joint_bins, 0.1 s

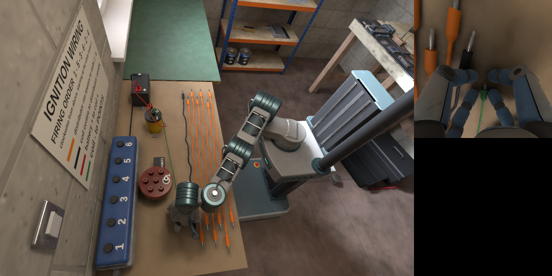R joints 24 -75 86 4 62 90 20, 583 290 838, 0 0 -100, 86 -51 0, 32, tips 0 -25 157, 25 0 157, 0 26 157, -26 0 157. Torso joints 571. Base. Camera 638 479 1715, -20 -53 -83, -98 15 14

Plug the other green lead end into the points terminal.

128 129 128 128 129 128 130 51 128 128 128 128 128 128 128 128 128 128 128 128 128 128 128 128
